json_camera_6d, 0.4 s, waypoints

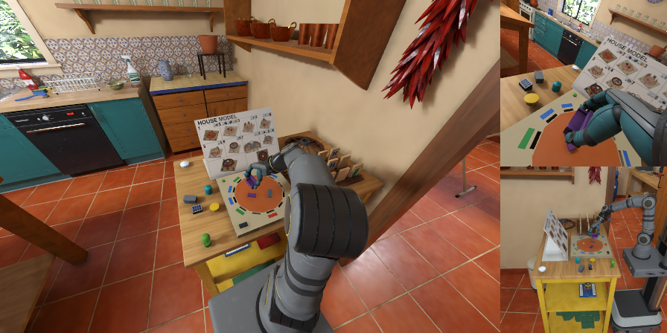R 8 61 664, -30 82 49, -56 -56 61, 42, tips 14 13 106, 18 68 106, 3 68 106. Base. Camera 614, 0 -76 -65
{"arm": {"position": [0.008, 0.061, 0.664], "rotation": [-0.774, 0.092, -0.626, -0.559, -0.564, 0.608], "gripper": 0.042, "thumb": [0.014, 0.013, 0.106], "index": [0.018, 0.068, 0.106], "middle": [0.003, 0.068, 0.106]}, "base": [0.000, 0.000, 0.000]}

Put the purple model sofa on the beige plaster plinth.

{"arm": {"position": [0.009, 0.061, 0.675], "rotation": [-0.562, 0.231, -0.794, -0.793, -0.424, 0.438], "gripper": 0.027, "thumb": [0.014, 0.022, 0.105], "index": [0.018, 0.064, 0.106], "middle": [0.003, 0.064, 0.106]}, "base": [0.000, 0.000, 0.000]}
